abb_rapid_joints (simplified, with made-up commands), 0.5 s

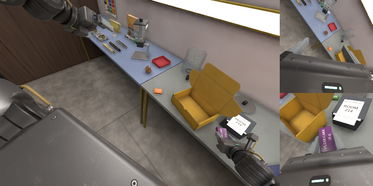R joints 31 47 -65 124 -4 -60 -114, 522 -193 84, 77 23 -60, 29 -96 0, 44. L joints 11 110 20 134 -66 -5 -9, 460 467 458, 77 4 -64, 32 -89 33, 110. Torso joints 771. Base. Camera 116 42 663, 55 35 -76, 54 -84 0
T_ROB_R: MoveAbsJ [30.7,47.2,-64.7,123.9,-4.0,-60.4,-113.9], v10, fine, tool0;
T_ROB_R: g_MoveTo 43.9;
T_ROB_L: MoveAbsJ [11.2,110.3,19.5,134.4,-65.8,-4.7,-8.8], v10, fine, tool0;
T_ROB_L: g_MoveTo 110.0;
Set_torso [770.6];
Set_base [0.0,0.0,0.0];

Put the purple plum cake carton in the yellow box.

T_ROB_R: MoveAbsJ [37.0,28.1,-64.0,122.5,6.4,-95.2,-116.4], v200, fine, tool0;
T_ROB_R: g_MoveTo 42.6;
T_ROB_L: MoveAbsJ [11.2,110.1,19.4,134.3,-65.8,-4.9,-8.9], v10, fine, tool0;
